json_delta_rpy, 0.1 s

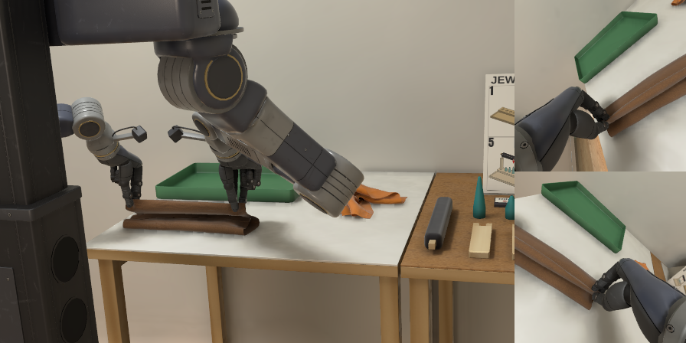R 509 -74 845, 0 0 -100, 100 0 0, 0, tips 15 37 125, 23 50 126, 6 50 126, -10 43 56, -22 42 51. L 510 179 845, 1 0 -100, -100 0 -1, 0, tips 15 -37 125, 25 -48 125, 8 -49 127, -10 -43 56, -22 -42 51. Base. Camera -895 -644 1281, 91 34 -24, 33 -94 -7

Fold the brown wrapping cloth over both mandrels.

{"right": {"position": {"x": -8.1, "y": 0.9, "z": -11.1}}, "left": {"position": {"x": -7.9, "y": -0.2, "z": -11.1}}}
